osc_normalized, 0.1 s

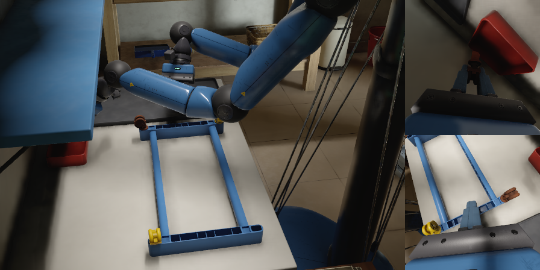R 476 44 113, -9 63 -77, 99 14 0, 0. L 763 192 117, 76 12 -64, -53 69 -49, 25. Base. Camera 93 1150 801, 22 -80 -56, -97 -26 0

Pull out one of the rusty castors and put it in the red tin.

[0.000, 0.000, 0.000, 0.000, 0.000, 0.000, 0.99, 0.000, 0.000, 0.000, 0.000, 0.000, 0.000, 1.00, 0.000, 0.000, 0.000]
